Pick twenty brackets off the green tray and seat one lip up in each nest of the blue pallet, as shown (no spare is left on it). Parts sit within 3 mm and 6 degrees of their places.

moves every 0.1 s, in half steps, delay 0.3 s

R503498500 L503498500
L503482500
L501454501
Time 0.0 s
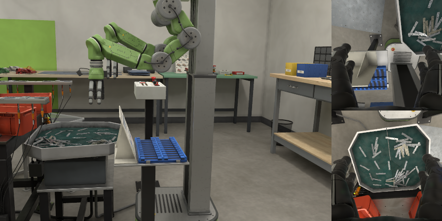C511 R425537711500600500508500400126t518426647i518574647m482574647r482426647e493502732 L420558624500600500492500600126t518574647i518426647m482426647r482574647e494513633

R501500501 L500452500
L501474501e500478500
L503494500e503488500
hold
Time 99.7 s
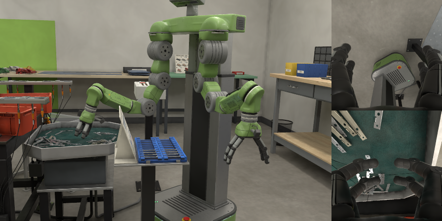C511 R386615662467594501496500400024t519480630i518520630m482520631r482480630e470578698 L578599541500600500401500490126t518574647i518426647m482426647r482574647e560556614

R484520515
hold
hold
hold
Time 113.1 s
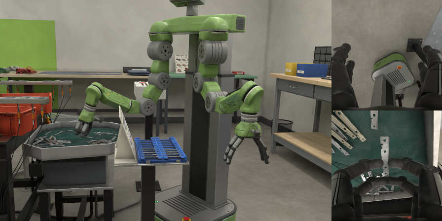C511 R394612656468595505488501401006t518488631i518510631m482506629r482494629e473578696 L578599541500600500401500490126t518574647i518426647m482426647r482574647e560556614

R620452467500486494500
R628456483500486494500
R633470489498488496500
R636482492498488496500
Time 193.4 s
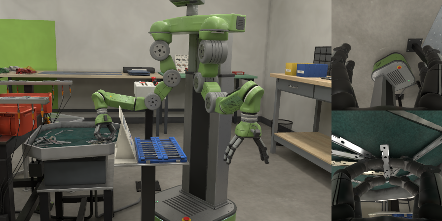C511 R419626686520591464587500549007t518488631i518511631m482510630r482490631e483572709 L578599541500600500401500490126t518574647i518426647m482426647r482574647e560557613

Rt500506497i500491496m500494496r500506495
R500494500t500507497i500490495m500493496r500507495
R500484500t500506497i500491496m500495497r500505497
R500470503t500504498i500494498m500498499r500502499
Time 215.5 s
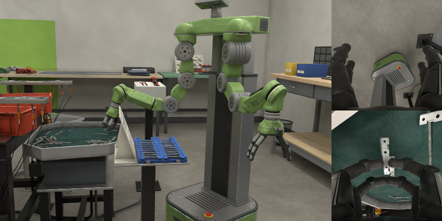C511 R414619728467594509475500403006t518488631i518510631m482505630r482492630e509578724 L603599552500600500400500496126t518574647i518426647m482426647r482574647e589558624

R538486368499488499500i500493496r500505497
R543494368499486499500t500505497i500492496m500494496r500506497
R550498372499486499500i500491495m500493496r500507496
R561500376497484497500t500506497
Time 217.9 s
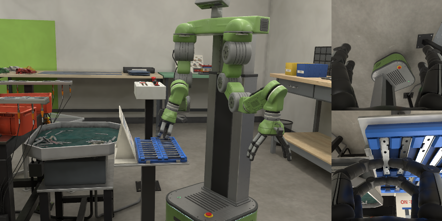C511 R496604627467594496513500401006t518488631i518510631m482504630r482493630e524574700 L603599552500600500400500496126t518574647i518426647m482426647r482574647e589558624

hold
hold
R499500504
hold
hold
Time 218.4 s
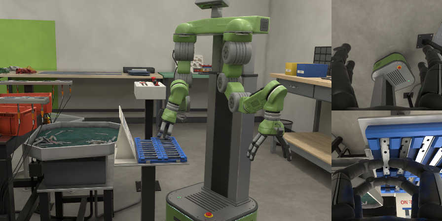C511 R496604627468595496512500401006t518488630i518510631m482505630r482492630e524574700 L603600552500600500400500496126t518574647i518426647m482426647r482574647e589558624

hold
R500498503t500501499i500498498m500499499r500501499
R500496503t500501500i500499500m500499500r500501500
Rt500499500i500501500m500501500r500499500
R501496501t500498500i500502500m500502500r500498500
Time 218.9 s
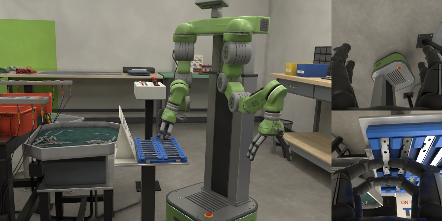C511 R496604627468595496512500401006t518488631i518510631m482505630r482492630e524574700 L603600552500600500400500496126t518574647i518426647m482426647r482574647e589558624

R501494501t500497500i500503500m500503500r500497500
R497490503t500494500i500506500m500510500r500493500
R488478510t500492500i500508500m500513500r500490500
R471468522t500495500
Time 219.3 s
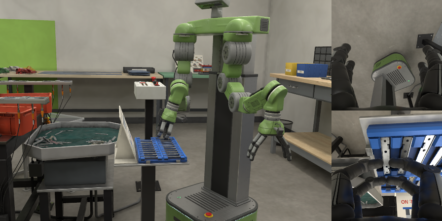C511 R496604627468595496512500401009t518486630i518512631m482507630r482490630e524574700 L603600552500600500400500496126t518574647i518426647m482426647r482574647e589558624

R441472543
R410486561
R395506572500504500500
R392522575501506501500
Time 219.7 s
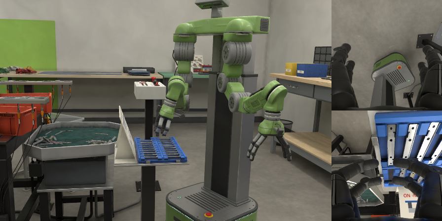C511 R492599630468595496513500401023t518480631i518519631m482518630r482482630e524572701 L603600551500600500400500496126t518574647i518426647m482426647r482574647e589558624

R392532575501508501500
R395538572500508503500
R395542572500510503500
R395544575500510503500
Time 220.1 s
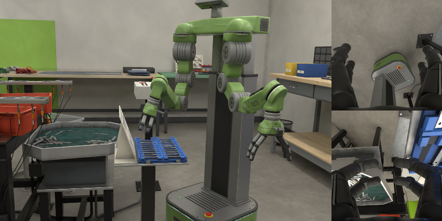C511 R470601645468595497510500401024t518480631i518520631m482520630r482480630e520574708 L603599552500600500400500496126t518574647i518426647m482426647r482574647e589558624

R397536576500512503500
R398528580500512503500
R406516593500512503500
R416506605500512503500
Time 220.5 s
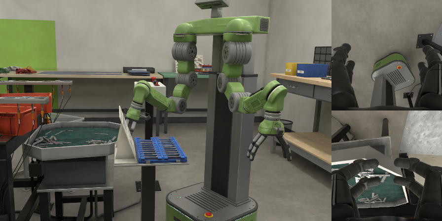C511 R445611662468595499502500400024t518480631i518520631m482520630r482480630e516578714 L603600552500600500400500496126t518574647i518426647m482426647r482574647e589558624

R426500612500512503500
R431500616501512501500
R432500617501512501500
R432500614503512503500
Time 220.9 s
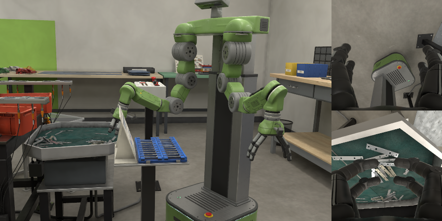C511 R429613680467595501495499400024t518480631i518520631m482520630r482480630e513578715 L603599552500600500400500496126t518574647i518426647m482426647r482574647e589558624

R431506616503510503500
R432510614500510503500
R436520610500510503500
R443530600501508501500
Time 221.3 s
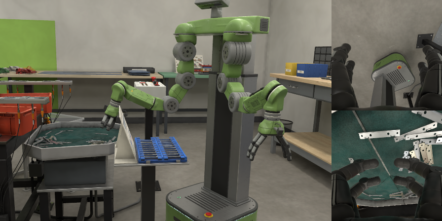C511 R413613707467594505486500401024t518480631i518520631m482520630r482480630e505577720 L603599552500600500400500496126t518574647i518426647m482426647r482574647e589558624

R459534571
R476532541501502501500
R491520519
hold
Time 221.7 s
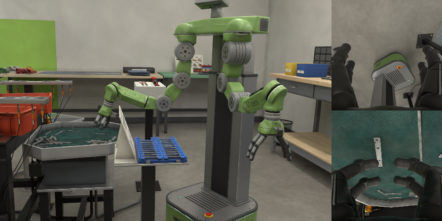C511 R402618726467594506481500402024t518480631i518520631m482520630r482480630e499576723 L603599552500600500400500496126t518574647i518426647m482426647r482574647e589558624

R500500500
hold
R500502500t500504500i500497499m500498500r500502500
R500514500t500506500i500494499m500495500r500504500
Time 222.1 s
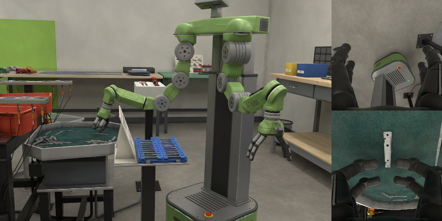C511 R400622729467594507480500402024t518480631i518520631m482520630r482480630e497576725 L603599552500600500400500496126t518574647i518426647m482426647r482574647e589558624

R501528501i500495500r500504501
R501526501t500504500i500495500m500495500r500504501
R501518501i500495500m500495500r500504500
Rt500502500i500495500m500495500r500505500
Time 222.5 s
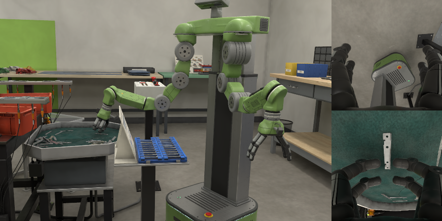C511 R400624729467594507481500402016t518484631i518517630m482517630r482483630e497576725 L603599552500600500400500496126t518574647i518426647m482426647r482574647e589558624

R503506500t500502500i500495500m500495500r500505500
Rt500503500i500496500m500495500r500505500
Rt500498500i500500501m500495500r500505500
Rm500495500r500505500
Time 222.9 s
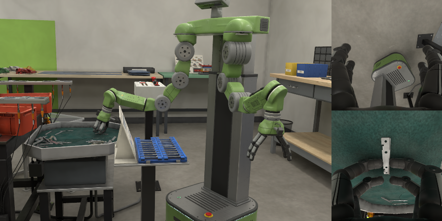C511 R400627729466594507481500402008t518487630i518511630m482512630r482487631e497577725 L603599552500600500400500496126t518574647i518426647m482426647r482574647e589558624

Rm500496500r500505500
Rt500502500i500497499m500498498r500502498
R503504503t500504499i500495498m500496496r500504496
R503498503
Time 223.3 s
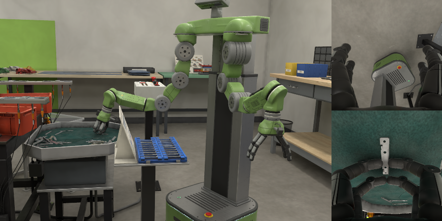C511 R400627729467594507481500402007t518487630i518510630m482506631r482492631e497577725 L603600552500600500400500496126t518574647i518426647m482426647r482574647e589558624

R503490503t500505499i500493497m500495497r500505497
R501474501t500505498m500495497r500506497
R501462501t500504498i500495498m500497499r500503499
R501470499i500496498m500498499r500502499
hold
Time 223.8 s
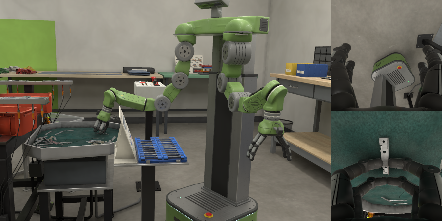C511 R400625729467594507480500402006t518487631i518510630m482506629r482494629e497577725 L603599552500600500400500496126t518574647i518426647m482426647r482574647e589558624

hold
hold
R501500501
hold
